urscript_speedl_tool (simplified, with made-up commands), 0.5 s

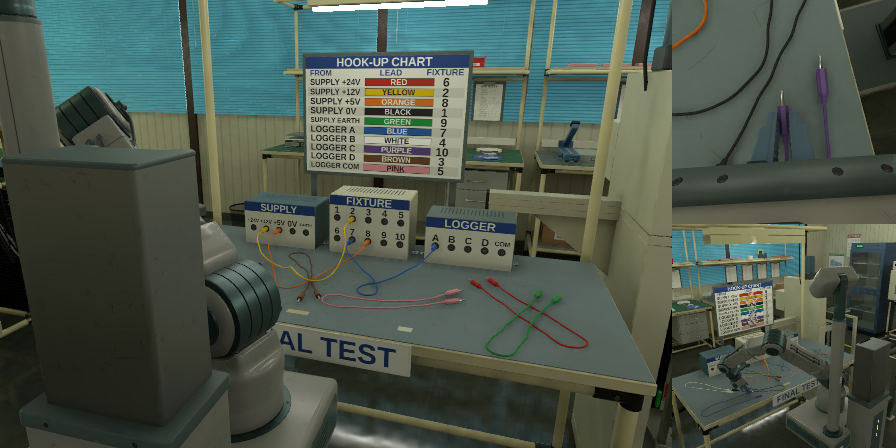R -302 437 1050, 45 87 -22, -44 0 -90, 10. Base. Camera 466, 0 28 96, 100 0 0

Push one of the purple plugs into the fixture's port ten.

speedl(in_tool([0.139, -0.108, -0.058, 0.28, -0.01, -0.47]), a=5)
rq_move(255)
set_base([0.000, 0.000, 0.000])
